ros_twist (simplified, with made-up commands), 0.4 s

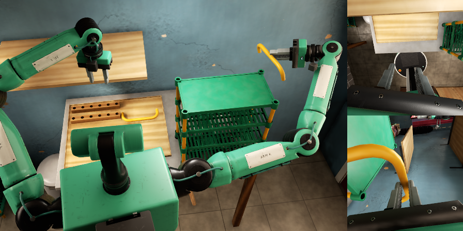R 435 -694 539, 47 86 -21, 0 24 97, 14. L 480 -13 538, 1 1 -100, -36 -93 -2, 44. Base. Camera -465 -33 1363, 64 -18 -75, -27 -96 0

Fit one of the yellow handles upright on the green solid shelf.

right_twist: {linear: {x: -0.002, y: -0.030, z: 0.006}, angular: {x: 0.07, y: -0.03, z: -0.02}}
right_gripper: {position: 0.000}
left_twist: {linear: {x: 0.000, y: 0.000, z: 0.000}, angular: {x: 0.00, y: 0.00, z: 0.00}}
left_gripper: {position: 0.044}
cmd_vel: {linear: {x: 0.000, y: 0.000}, angular: {z: 0.000}}
